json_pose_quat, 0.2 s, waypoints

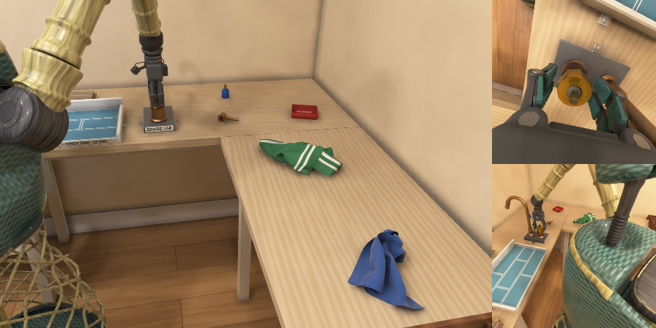R 717 -94 976, 0 0 -100, 77 64 0, 66. Base. Camera -522 -1014 1604, 79 34 -52, 41 -91 3
{"arm": {"position": [0.717, -0.094, 0.976], "rotation": [0.002, -0.423, -0.906, -0.001], "gripper": 0.066}, "base": [0.000, 0.000, 0.000]}

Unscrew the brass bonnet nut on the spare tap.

{"arm": {"position": [0.717, -0.095, 0.976], "rotation": [-0.002, -0.630, -0.777, 0.001]}}
